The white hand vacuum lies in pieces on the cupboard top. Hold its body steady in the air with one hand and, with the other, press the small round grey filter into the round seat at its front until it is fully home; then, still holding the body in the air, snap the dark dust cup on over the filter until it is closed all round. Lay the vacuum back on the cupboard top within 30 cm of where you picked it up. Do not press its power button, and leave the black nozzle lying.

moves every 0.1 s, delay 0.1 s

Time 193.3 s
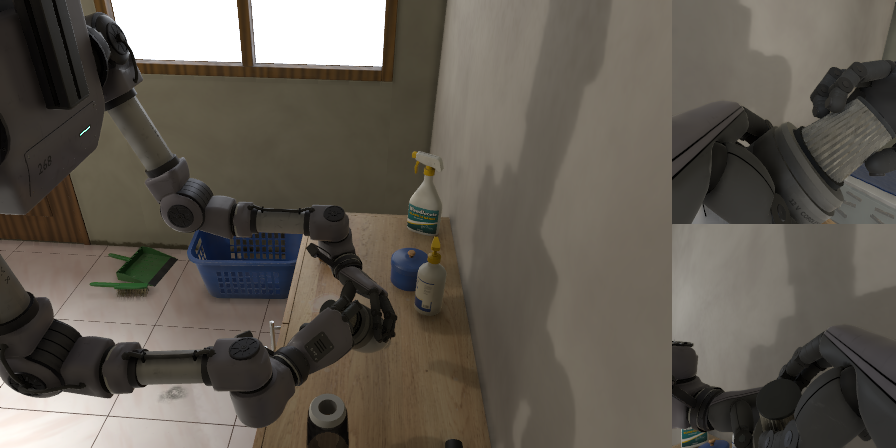C534 R501666426522542588576436512039t515519624i523571625m505575625r488543556l472540551e394651384 L512682430483556419419539544081t515501625i525401626m505409626r485409622l463409608e424645485

R505506498506495501500
R507507496509493502500
R506506496508494501500
hold
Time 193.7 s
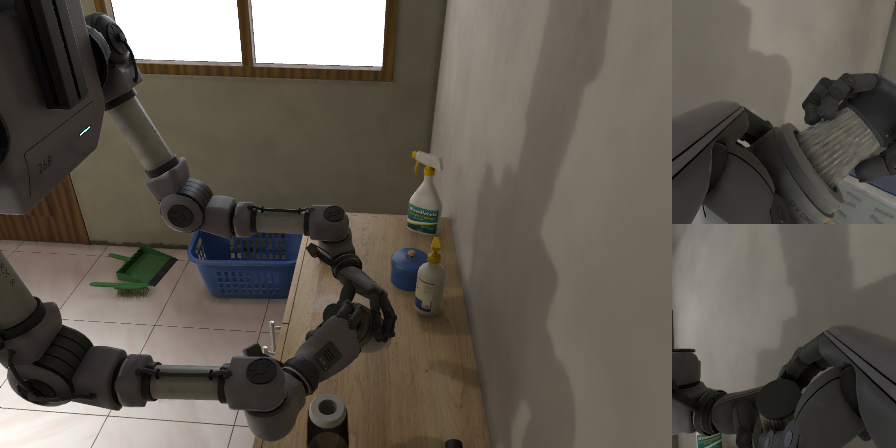C534 R503668425514533593576436511039t515519624i523571625m505575625r488543556l472540551e401650379 L512682430483556419419539544082t514502625i525400626m505410626r485410622l463409608e424645485

L500500500
R500500500
hold
hold
R502502502
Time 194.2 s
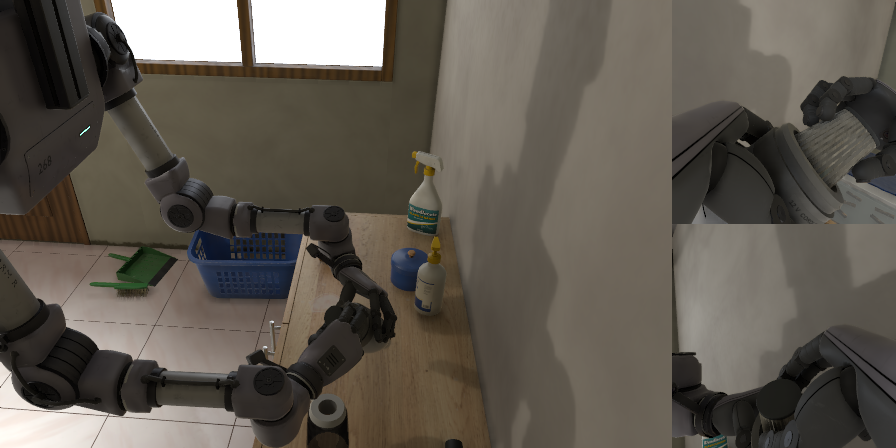C534 R503668425513533594576436511039t515519624i523571625m505575625r488543556l472540551e402650378 L512682430483556419419539544082t514502625i525400626m505410626r485410622l463409608e424645485

R503505503500501499500t505534489
R505507504499501498500
R505508505499501497500 Lt504472502i499517503r500503501
R505509505499502498500
